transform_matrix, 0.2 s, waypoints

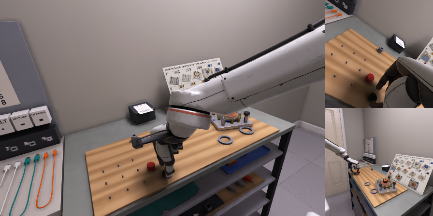R 526 156 851, 0 0 -100, 94 -34 0, 19, tips 22 38 177, 22 95 178, 9 61 105, -14 57 94, -30 55 85. Base. Camera 187 414 1257, 71 -56 -42, -65 -76 -8
matrix: 0.342 0.940 0.001 0.526 0.940 -0.342 -0.002 0.156 -0.001 0.002 -1.000 0.851; gripper: 0.019; thumb: 0.022 0.038 0.177; index: 0.022 0.095 0.178; middle: 0.009 0.061 0.105; ring: -0.014 0.057 0.094; little: -0.030 0.055 0.085
base: 0.000 0.000 0.000

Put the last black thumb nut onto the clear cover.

matrix: 0.342 0.940 0.001 0.526 0.940 -0.342 -0.003 0.156 -0.002 0.002 -1.000 0.836; gripper: 0.020; thumb: 0.021 0.037 0.177; ring: -0.014 0.058 0.094; little: -0.030 0.056 0.084
